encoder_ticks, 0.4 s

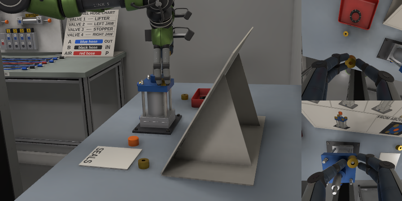R joints -15 21 73 36 -88 97, 570 -29 147, 1 -7 -100, 15 -99 7, 23, tips 0 -20 145, 12 20 146, -12 20 146. L joints 6 8 96 37 -99 101, 518 212 181, -1 7 -100, 16 -99 -7, 12, tips 0 15 144, 12 -14 145, -12 -14 145. Torso joints 839. Base. Camera 836 -1016 387, -29 92 -28, 96 28 -5
1873,2284,2874,2455,1041,3153,23,0,-20,145,12,20,146,-12,20,146,2116,2135,3143,2463,919,3193,12,0,15,144,12,-14,145,-12,-14,145,839,0,0,2048

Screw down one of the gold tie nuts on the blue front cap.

1873,2285,2870,2455,1039,3150,16,0,-17,144,12,14,146,-12,14,145,2116,2135,3143,2463,918,3193,0,0,-13,129,12,13,130,-12,12,132,839,0,0,2048
